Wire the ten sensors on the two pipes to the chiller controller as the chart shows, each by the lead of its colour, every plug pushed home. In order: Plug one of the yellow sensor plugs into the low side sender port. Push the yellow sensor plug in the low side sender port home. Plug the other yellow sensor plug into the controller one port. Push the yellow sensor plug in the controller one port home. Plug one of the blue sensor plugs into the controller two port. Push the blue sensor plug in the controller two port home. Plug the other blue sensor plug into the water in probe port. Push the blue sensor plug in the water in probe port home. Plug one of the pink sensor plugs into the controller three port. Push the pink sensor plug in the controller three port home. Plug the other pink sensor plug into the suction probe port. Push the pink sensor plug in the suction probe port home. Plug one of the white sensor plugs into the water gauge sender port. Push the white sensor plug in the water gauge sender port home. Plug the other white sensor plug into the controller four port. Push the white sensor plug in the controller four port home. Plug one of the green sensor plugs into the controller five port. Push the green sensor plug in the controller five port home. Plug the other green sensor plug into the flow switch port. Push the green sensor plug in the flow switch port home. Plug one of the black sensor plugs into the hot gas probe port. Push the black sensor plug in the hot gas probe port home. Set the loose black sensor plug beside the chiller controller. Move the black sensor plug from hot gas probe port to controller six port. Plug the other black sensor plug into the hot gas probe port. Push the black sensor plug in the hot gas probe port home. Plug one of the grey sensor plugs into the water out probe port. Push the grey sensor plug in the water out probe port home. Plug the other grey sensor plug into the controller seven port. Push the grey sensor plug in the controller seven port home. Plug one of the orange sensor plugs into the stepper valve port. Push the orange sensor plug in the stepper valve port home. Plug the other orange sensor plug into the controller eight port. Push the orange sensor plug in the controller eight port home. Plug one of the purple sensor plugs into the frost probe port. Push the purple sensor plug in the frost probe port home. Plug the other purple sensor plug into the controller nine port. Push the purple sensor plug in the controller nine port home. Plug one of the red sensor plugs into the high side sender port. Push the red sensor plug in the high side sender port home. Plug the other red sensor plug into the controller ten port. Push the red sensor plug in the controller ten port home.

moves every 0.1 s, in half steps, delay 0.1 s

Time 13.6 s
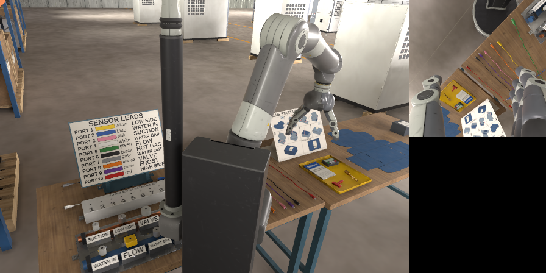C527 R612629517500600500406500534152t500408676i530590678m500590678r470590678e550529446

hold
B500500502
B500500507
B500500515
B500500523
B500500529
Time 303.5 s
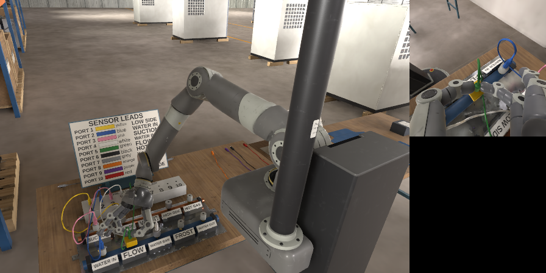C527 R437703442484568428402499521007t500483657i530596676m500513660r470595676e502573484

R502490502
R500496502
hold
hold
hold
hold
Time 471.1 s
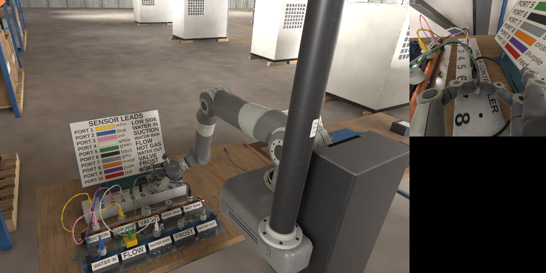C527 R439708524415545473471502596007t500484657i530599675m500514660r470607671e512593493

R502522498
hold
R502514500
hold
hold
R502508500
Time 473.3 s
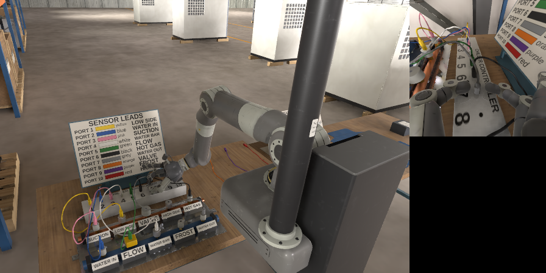C527 R440708524415545473471502596027t500474658i530624657m500524660r470620661e512593493

R506494501r500504496
R513482504r500505495
R519466505r500503497
R524444508r500504496e502448500
R523426506500500498500
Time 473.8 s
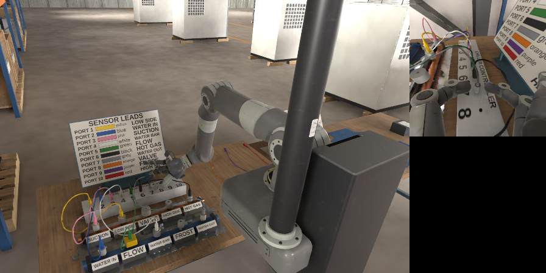C527 R443703525415545474471502596026t500474658i530624657m500523660r470622659e513588494

R519412505501504494500
R514402502504508489500r500504496
R514398500505512483500
R518400497506516477500e479370435
R529408493506518475500e481376422
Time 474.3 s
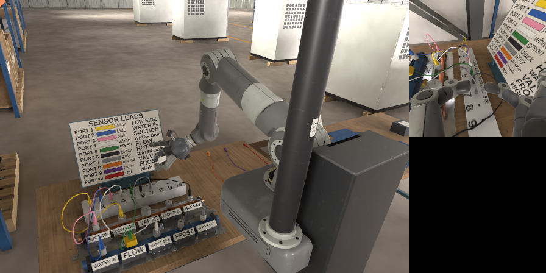C527 R449677527418555483480501598026t500474658i530624657m500523660r470622659e512559488

R543416489505518473500
R559432488505520471500
R571446486505520471500
R580462484503520469500
R588476483501520469500
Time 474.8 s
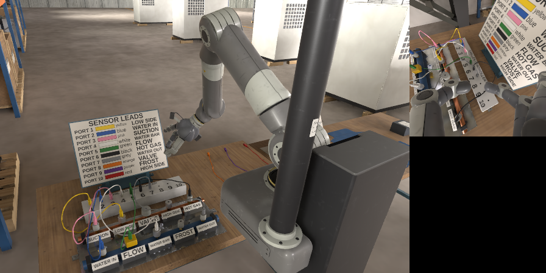C527 R464658524434575501500498600026t500474658i530624657m500523660r470622659e510529466

R592486482499522470500
R592492482499522470500
R592496482497520470500e498472452
R592500482497522470500
R591502485497522470500
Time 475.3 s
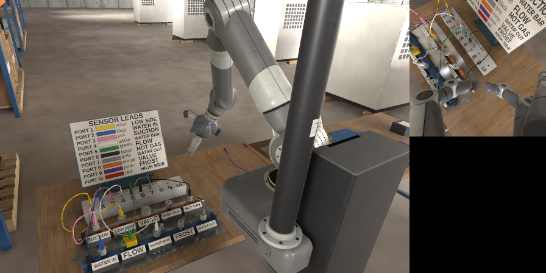C527 R491656519458590512521497598026t500474658i530624657m500523660r470622659e513516451

R591502485495522468500
R593504484493522469500
R591506485491522471500
R591508487491522471500e459520485
R591510487491522471500e450530490
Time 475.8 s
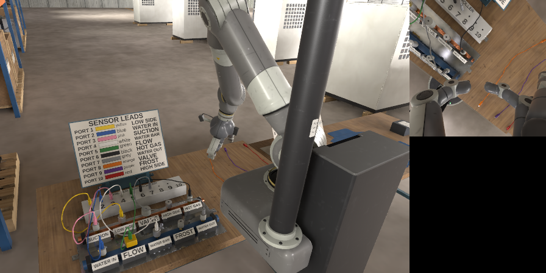C527 R517657514486598512540495591026t500474658i530624657m500523660r470622659e510514443

R591512487489522471500e449538499
R591516487487522472500
R589520487487522472500
R587526489485522472500
R583536490485524474500
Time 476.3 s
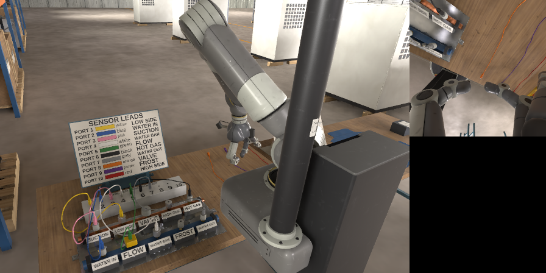C527 R545662509515599499559492581026t500474658i530624657m500523660r470622659e496528447

R577546489485524474500
R569556490484522476500
R559568492482522479500
R552576495482522479500
R542582497482522479500e483626556
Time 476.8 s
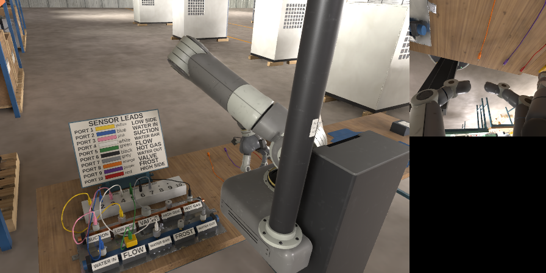C527 R562676506531593480572490568026t500474658i530624657m500523660r470622659e489548460

R536584496483522481500
R532586497483522483500
R528582499483520485500
R524574498486516488500
R516556497491510493500
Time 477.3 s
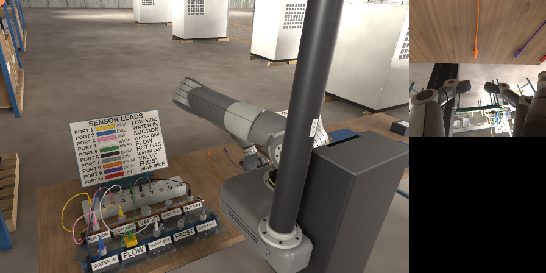C527 R572699505540581457583487554026t500474658i530624657m500523660r470622659e490581475

R510536498497504496500
R506518499500502500500
R502506500
hold
hold
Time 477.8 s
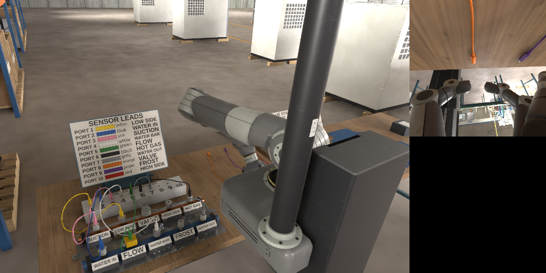C527 R574707505540578452585487551026t500474658i530624657m500523660r470622659e494591480

hold
hold
R500510500
R500522498500498498500
R501536496500496498500e495534493
R499550496500494500500
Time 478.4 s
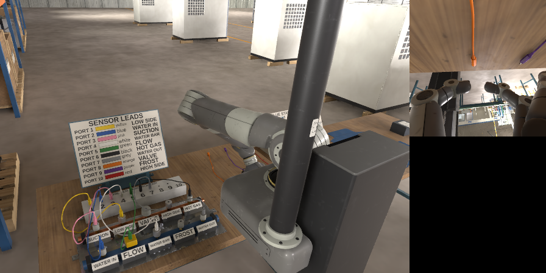C527 R574711504542578453584487552026t500474658i530624657m500523660r470622659e493596479

R499556496500494500500
R502554498502494500500
R500544498
R500530498
R500516500
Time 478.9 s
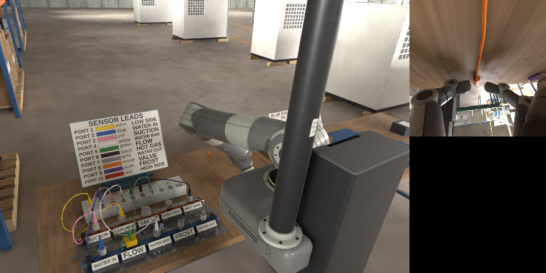C527 R574724504543578455582486555026t500474658i530624657m500523660r470622659e494604479

R500508502
hold
hold
Rt500499501
hold
Rt500499502
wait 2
Rt500504501m500495500r500503498
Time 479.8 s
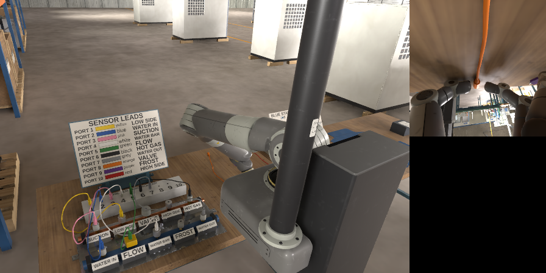C527 R574725504543578455582487556025t500475657i530624657m500523660r470622659e495605479

hold
Rm500495500
Rt500503501m500495500
Rt500503501m500495500
Rm500495500
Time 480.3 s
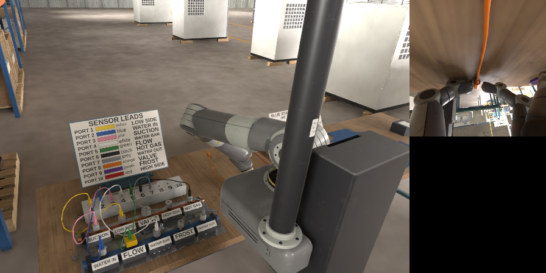C527 R574725504543578455582487555015t500479657i530624657m500517660r470624657e495605479

Rt500503500m500495500
Rt500503500m500495500
Rt500504500m500495500
Rt500501499m500496497r500499501
Rt500507496i500494505m500486491r500494505
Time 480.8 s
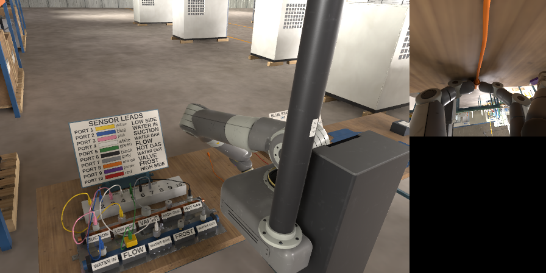C527 R574725504543578455582487555007t500482658i530624657m500512661r470624657e495605479

Rt500513492i500493506m500478484r500493506
Rt500515491i500492506m500476483r500492506
Rt500517491i500492506m500474483r500492506
R500502500i500492506r500492506
R500500500i500492505m500474482r500492505
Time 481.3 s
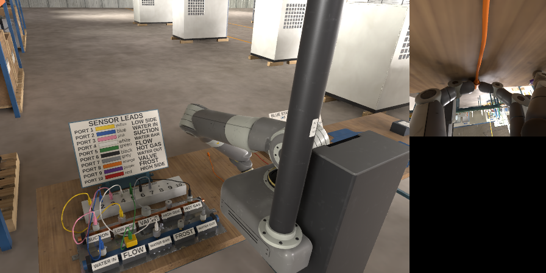C527 R574725504543578455582486555006t500482657i530617663m500511660r470615665e495605479

R500496500i500492505r500492505
R500490498i500492505r500492505
R500484498i500492505r500492505
R502478500i500492505r500492505
R502474502t500513492i500492505m500478485r500491504
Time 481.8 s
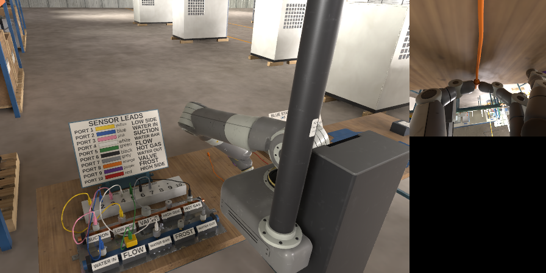C527 R574722503543578455582486555006t500482658i530607670m500511661r470603672e494603479

R500470502t500510494i500492504m500483489r500492504
R500472500t500507496i500491504m500487492r500494503
R500480498i500492504r500496502
R498488500r500498500
R500496500
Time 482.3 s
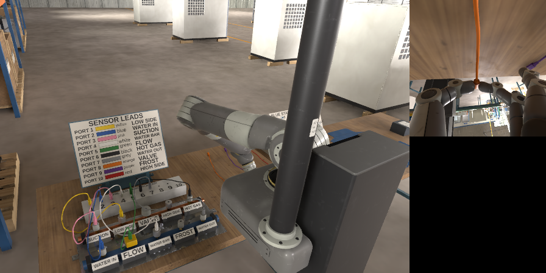C527 R574715504543578455582486555006t500482658i530595676m500511661r470593677e493598479

Ri500499500r500502499
hold
hold
R494490499
R487474498500498500500e483486485
R477452496500490500500
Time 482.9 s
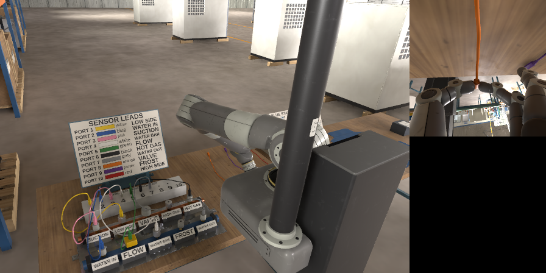C527 R573714504543578455582486556006t500482658i530593677m500511661r470595676e493597478

R469434495500484502500
R460418493501480504500t500509495i500501500m500486491
R454410492501476504500
R448408491501472504500i500501500
R443408489501472506500t500510494m500483489
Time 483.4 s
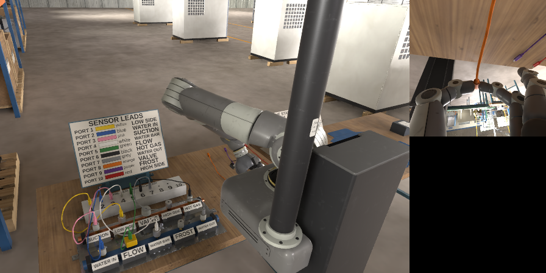C527 R563693502548580465571488570006t500482658i530594676m500511661r470594676e482579466

R439412488501472508500t500512493m500481487e473416415
R433420489501474508500t500513492m500478486e479424412
R423430487504474510500t500515490m500476483
R416440486504476511500t500517489m500474481
R410452485505476515500
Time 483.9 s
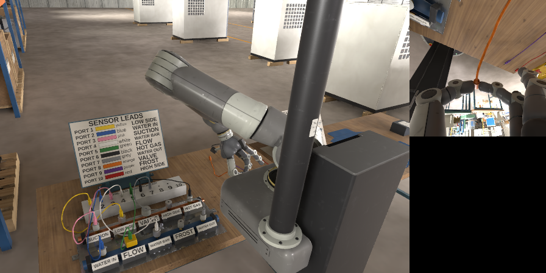C527 R543670499548586482551490586006t500482658i530595676m500511661r470594676e476555442

R404464484505478517500
R400474483503480520500
R400480483504480524500
R400486485507482527500e527448455
R402490484507484529500e530452462
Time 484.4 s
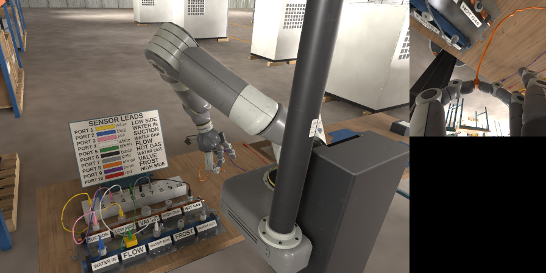C527 R515662495532595496533493594006t500482658i530594676m500511661r470594676e481536423

R404492484507486531500e537450478
R406494486506488535500e541448491
R410498485506490535500
R416500486506492535500
R419502487506492537500
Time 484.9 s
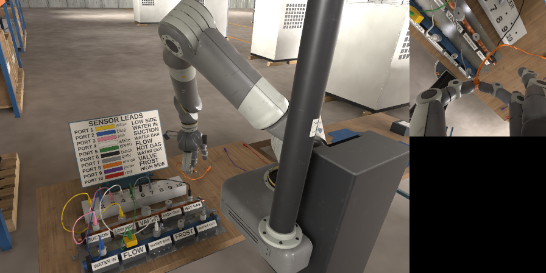C527 R488661490502600504523495597006t500482658i530594676m500511661r470594676e490524417

R421504489504492538500
R427508488504494538500e540474546
R429510490505496540500e538480554
R436512491504496538500e526492554
R444516491504498534500e503508542
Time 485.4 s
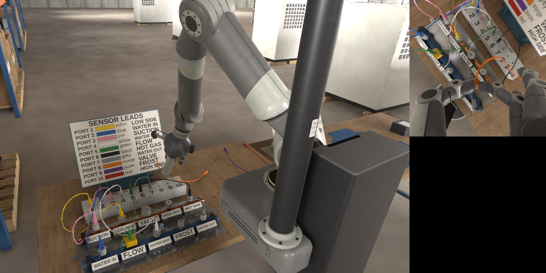C527 R466663487468594508518498598006t500482658i530594676m500511661r470594676e500516427

R448526493504498534500
R448538493504498536500
R455550496504498538500
R464558500505498540500
R472566503504500538500
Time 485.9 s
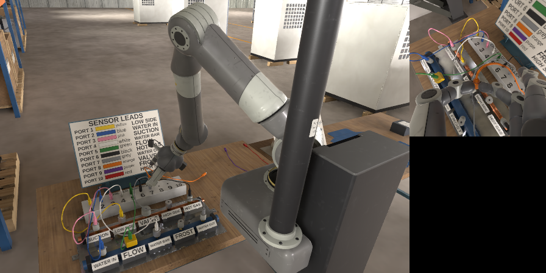C527 R451673484439579510515500599006t500482658i530594676m500511661r470594676e493525436

R480572501504502534500
R486568500502500526500
R490560502503500518500t500518489m500473481
R494544501502502512500
R498528498
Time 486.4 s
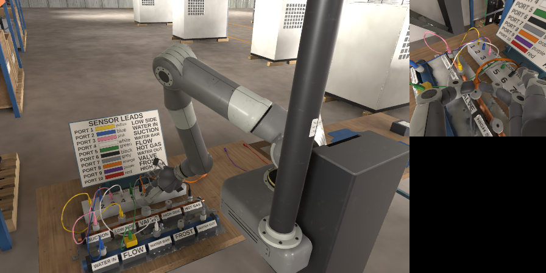C527 R445689485422562511515500599006t500482658i530594676m500511661r470594676e480552449

R500512502t500517490m500474483r500499500
Rt500513492i500497501m500479487r500497501
R500500500t500510495i500495502m500484491r500496502
Rt500509495i500498501m500485491r500498501
Rr500501500
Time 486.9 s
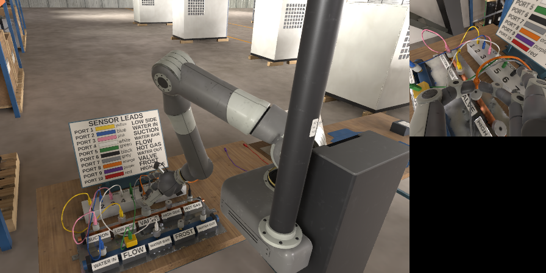C527 R445692485422561512516501599006t500482659i530591678m500511661r470591678e479556450

Ri500502499r500502499
hold
hold
R502506500500500502500
R502514500501500506500
R502524500501500508500i500501499r500501499
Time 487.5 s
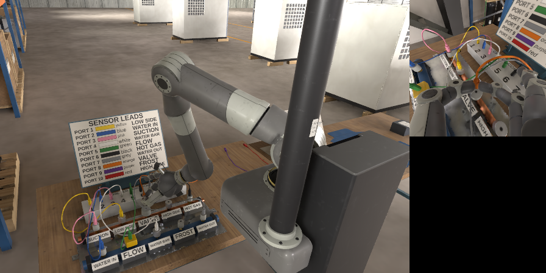C527 R445693485420559512516500599006t500482659i530593677m500511661r470593677e479559451

R502530500502500510500
R502530500501500508500
R504526499501500506500t500510494i500501500m500484490r500501500
R502518500m500485491
R500510498
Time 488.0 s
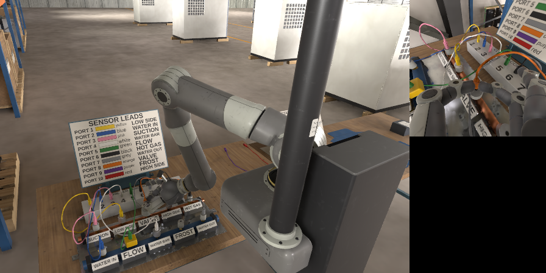C527 R445700484417554513515500599006t500482659i530594676m500511661r470594676e478568455

R500504500
hold
R500500500
hold
hold
hold
